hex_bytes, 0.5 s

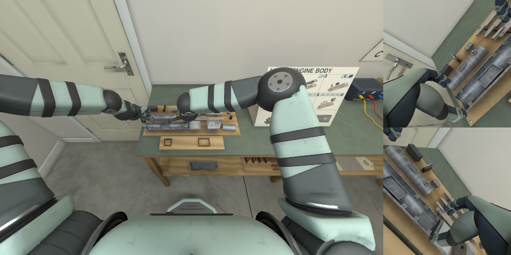R -26 520 399, 0 100 -1, -2 1 100, 54, tips 13 8 105, 20 74 106, 5 74 105, -8 34 55. L -222 508 396, 0 100 -1, 2 -1 -100, 59, tips 13 -3 105, 20 -75 106, 5 -75 106, -8 -34 56. Base. Head 0 55. Camera 1454, 0 82 57, 100 0 0

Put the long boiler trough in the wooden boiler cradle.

80B81D8BC8008008004528008138038007E68027FF7F180080080080080E7F38F17FD8087E442F800800800800800800800800800800800800800800800800800
